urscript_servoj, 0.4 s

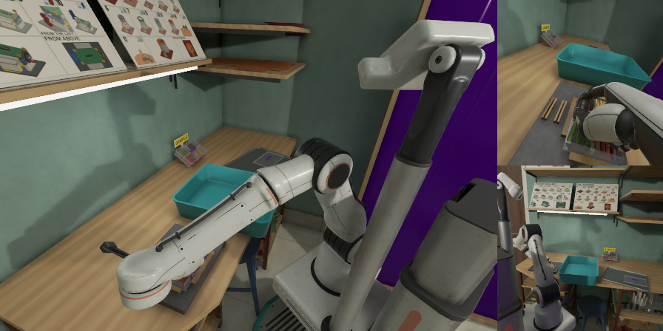R joints -81 25 92 -73 108 126, 318 492 35, 36 14 -92, 46 -89 5, 0, tips 46 111 134, 41 156 172, 8 57 91, -14 54 84, -31 53 78. Torso joints 316. Base. Camera -177 585 652, 69 -52 -49, -58 -81 4
servoj([-1.4187, 0.4368, 1.5984, -1.2758, 1.8792, 2.2067])
rq_move(255)
set_thumb([0.046, 0.111, 0.134])
set_index([0.041, 0.156, 0.172])
set_middle([0.008, 0.057, 0.091])
set_ring([-0.014, 0.054, 0.084])
set_little([-0.031, 0.053, 0.078])
set_torso([0.316])
set_base([0.000, 0.000, 0.0000])

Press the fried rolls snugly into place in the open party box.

servoj([-1.3744, 0.4852, 1.4863, -1.2479, 1.9985, 1.9723])
set_index([0.041, 0.155, 0.172])
set_ring([-0.014, 0.053, 0.083])
